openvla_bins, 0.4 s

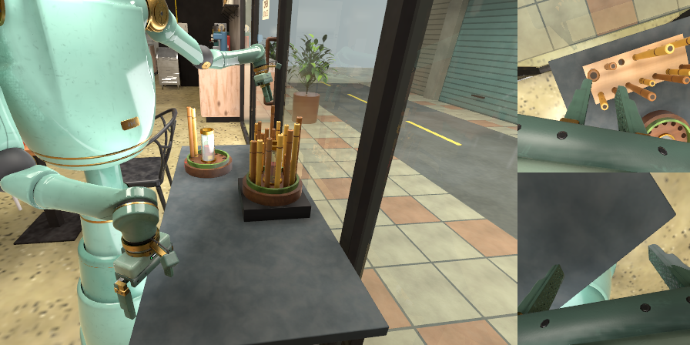R -235 257 620, -3 90 44, -38 39 -84, 110. L 50 -357 1381, 28 91 29, -37 38 -84, 31. Base. Camera 567, 3 -90 -44

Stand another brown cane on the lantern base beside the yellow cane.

128 128 128 128 128 128 255 139 129 136 128 126 128 73 128 128 128
